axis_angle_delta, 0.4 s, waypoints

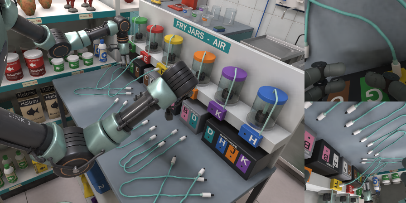R 556 -41 1070, 9 66 -75, -99 14 0, 126, tips 0 -75 146, 12 74 147, -12 74 147. L 576 474 930, 8 -1 -100, 10 99 0, 23, tips 0 21 129, 12 -20 131, -12 -20 130. Base. Camera 295 -604 1516, 32 74 -59, 94 -34 7

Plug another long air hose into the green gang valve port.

right position: 0.0 0.0 0.0; rotation: 0.36 0.93 0.06 0.1; index: 0.0 0.0 0.0; middle: 0.0 0.0 0.0
left position: 1.3 -7.4 -5.1; rotation: 0.01 -0.02 -1.00 4.8; thumb: 0.0 0.1 0.0; index: 0.0 0.0 0.0; middle: 0.0 0.0 0.0
base: 0.0 0.0 0.0
